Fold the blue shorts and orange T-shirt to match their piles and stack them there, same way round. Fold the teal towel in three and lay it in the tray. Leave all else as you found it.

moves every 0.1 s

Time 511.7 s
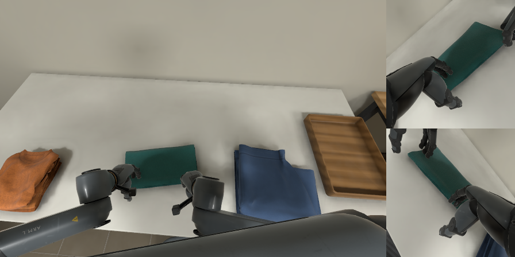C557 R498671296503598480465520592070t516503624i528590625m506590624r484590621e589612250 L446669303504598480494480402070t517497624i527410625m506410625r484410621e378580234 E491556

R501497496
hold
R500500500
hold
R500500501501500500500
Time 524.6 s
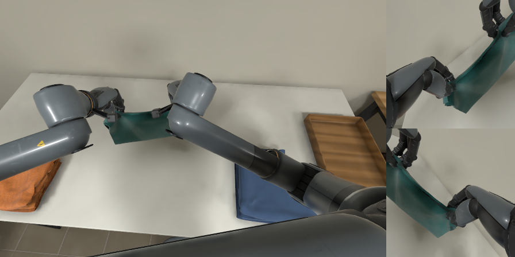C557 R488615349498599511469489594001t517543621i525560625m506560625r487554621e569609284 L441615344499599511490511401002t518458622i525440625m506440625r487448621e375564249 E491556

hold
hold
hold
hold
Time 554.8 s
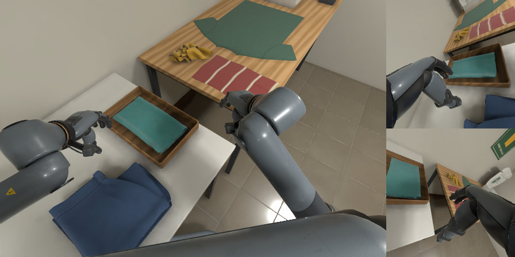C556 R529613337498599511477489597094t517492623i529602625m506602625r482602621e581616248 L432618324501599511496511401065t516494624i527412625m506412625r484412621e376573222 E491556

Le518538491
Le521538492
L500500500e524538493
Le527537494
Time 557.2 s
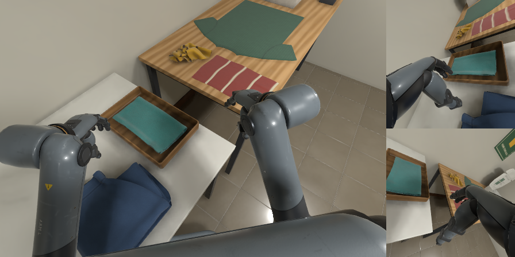C557 R534612337498600509472491596096t517487622i529606624m506607625r482607621e563621243 L433617321500600508502508400070t517496624i527410625m506410625r484410621e431619218 E491556

Re496501499
hold
hold
L499499500t500501500i500499500r500499500
L497496500t500503500i500498500m500498500r500497500
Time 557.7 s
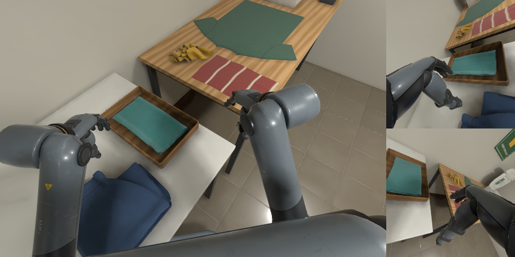C557 R534612337498600509472491596096t517487622i529606624m506607625r482607621e561621243 L433617321500600508502508400070t517497624i528410625m506410625r484410621e431619218 E491556

L495493500i500497500m500497500r500497500
L493492501t500504500i500496500m500495500r500495500
L492491501m500497500r500497500
L492490501t500505500i500495500m500495500r500495500
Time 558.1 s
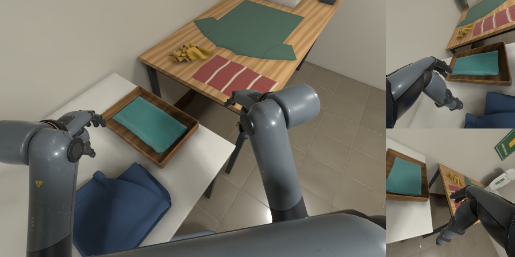C557 R534612337498600509472491596096t517487622i529606624m506607625r482607621e561621243 L430614322500600509502509400079t516501624i528406625m506405625r483405621e430619221 E491556

L492490501t500503500i500497500m500497500r500497500e503501510
L491489501t500506500i501494500m500494500r499494500e509503513
L491489500t500503500i500497500m500497500r500497500e511503514
L492489501t501505499i500496500m500494500r499494500e508502514
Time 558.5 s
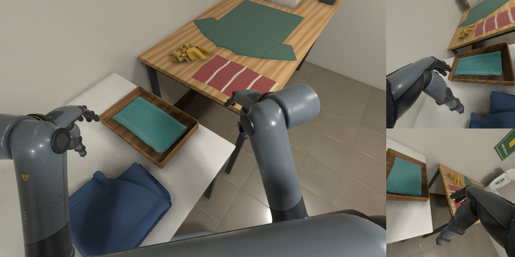C557 R534612337498600509472491596096t517487622i529606624m506607625r482607621e561621243 L426609322500600508502508400091t516507624i529399625m506400625r483400622e432620226 E491556

L492490501t501502500m500497500r500497500e505501513
L492491500t500505499i500495499m500494500r500495499e502501511
L494493500t500504499e500501508
L496495500e500500505
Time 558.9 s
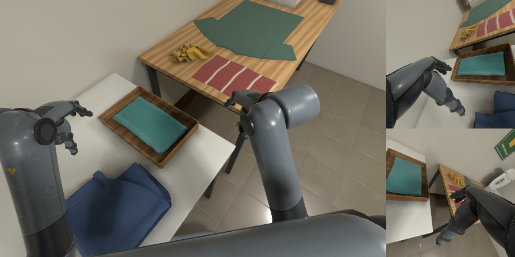C557 R534612337498600509472491596096t517487622i529606624m506607625r482607621e562621243 L423605322500600508502508400096t517512622i529396624m506394625r482394621e434620231 E491556

Lr500499500e500500501
hold
hold
B496500500
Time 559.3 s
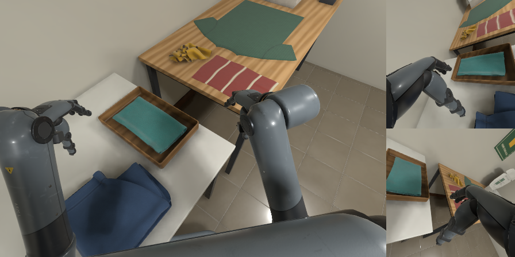C557 R534612337498600509472491596096t517487622i529606624m506607625r482607621e561621242 L422605322500600508502508400096t517513622i529396624m506393625r482393621e433620231 E491556

B486500500
L501499499501500500500 B472500499
B458500498
L501497493 B448500497
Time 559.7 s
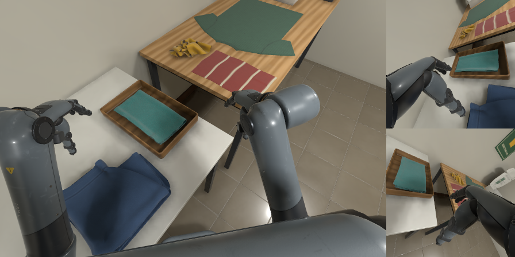C557 R534613336498600508472492596096t517487622i529606624m506607625r482607621e562621241 L423605322500600508502508400096t517513622i529396624m506393625r482393621e434620230 E491556

B444501497
B444501497
B448501499
B457500501
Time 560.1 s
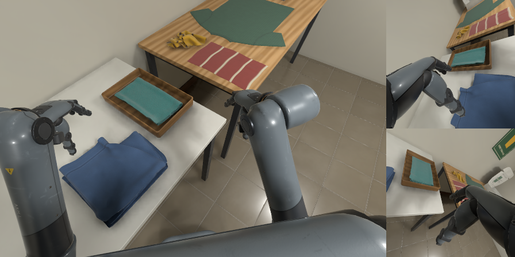C556 R534612337498600509472491596096t517487622i529606624m506607625r482607621e561621245 L422605322500600509502509400096t517513622i529396624m506393625r482393621e433621234 E491556

B469500501
B483500501
hold
hold
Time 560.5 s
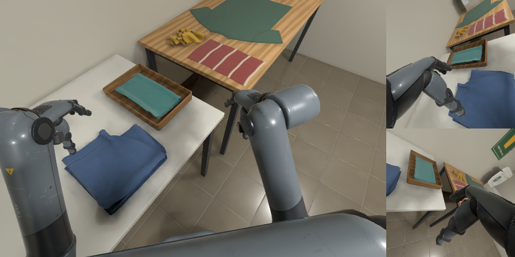C556 R534612337498600509472491595096t517487622i529606624m506607625r482607621e561621243 L422605322500600509502509400096t517513622i529396624m506393625r482393621e434621231 E491556

hold
hold
hold
hold
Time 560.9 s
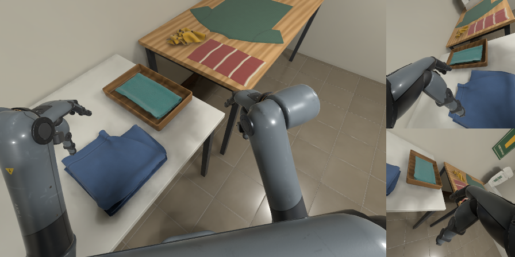C556 R534612337498600509472491596096t517487622i529606624m506607625r482607621e561621243 L422605322500600509502509400096t517513622i529396624m506393625r482393621e434621232 E491556

hold
hold
hold
hold
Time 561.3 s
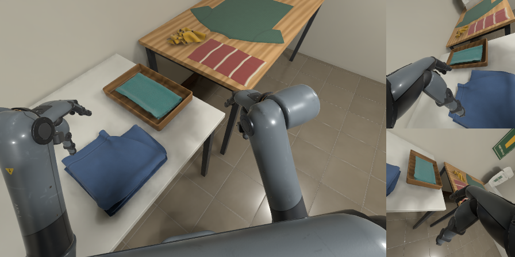C557 R534612336498600509472491596096t517487622i529606624m506607625r482607621e562621242 L422605322500600509502509400096t517513622i529396624m506393625r482393621e434620231 E491556

hold
hold
hold
hold
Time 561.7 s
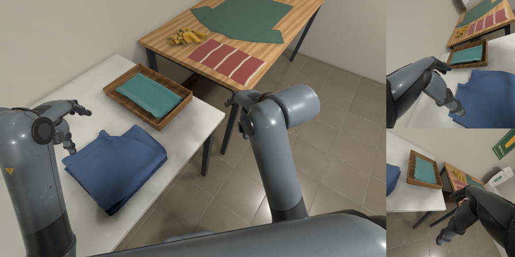C557 R534612337498600509472491596096t517487622i529606624m506607625r482607621e562621242 L422605322500600509502509400096t517513622i529396624m506393625r482393621e434620231 E491556

hold
hold
hold
hold
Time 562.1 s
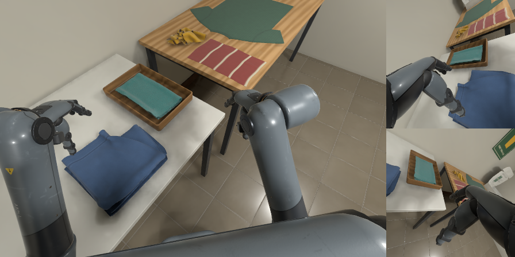C557 R534612337498600509472491596096t517487622i529606624m506607625r482607621e562621243 L422605322500600509502509400096t517513622i529396624m506393625r482393621e434620231 E491556

hold
hold
hold
hold
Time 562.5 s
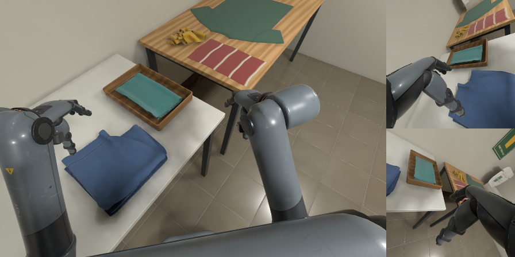C557 R534612337498600509472491596096t517487622i529606624m506607625r482607621e561621242 L422605322500600509502509400096t517513622i529396624m506393625r482393621e434620231 E491556

done
